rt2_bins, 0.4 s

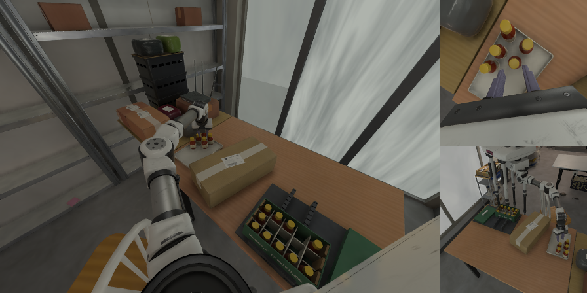R 967 -188 126, 31 -8 -95, -26 -97 0, 37. Base. Head -21 41. Camera 249 -30 668, 70 -26 -66, -35 -94 0

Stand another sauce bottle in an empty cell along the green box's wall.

0 128 128 127 128 128 128 170 128 128 128 128 128
